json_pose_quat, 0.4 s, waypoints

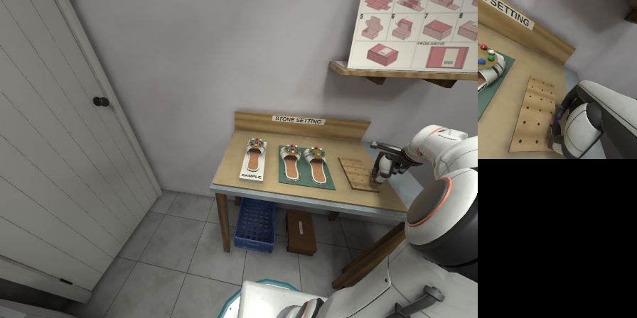R 594 -315 868, 0 0 -100, 92 -39 0, 1, tips 24 47 155, 26 78 157, 9 62 93, -14 58 83, -30 58 75. Base. Camera 25 170 1364, 76 14 -64, 18 -98 0
{"arm": {"position": [0.594, -0.315, 0.868], "rotation": [0.000, -0.835, -0.550, 0.000], "gripper": 0.001, "thumb": [0.024, 0.047, 0.155], "index": [0.026, 0.078, 0.157], "middle": [0.009, 0.062, 0.093], "ring": [-0.014, 0.058, 0.083], "little": [-0.030, 0.058, 0.075]}, "base": [0.000, 0.000, 0.000]}

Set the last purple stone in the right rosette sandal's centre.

{"arm": {"position": [0.614, -0.278, 0.908], "rotation": [0.001, -0.835, -0.550, 0.000], "gripper": 0.000, "thumb": [0.025, 0.052, 0.154], "index": [0.027, 0.074, 0.155], "middle": [0.009, 0.063, 0.095], "ring": [-0.015, 0.059, 0.084], "little": [-0.030, 0.058, 0.076]}}
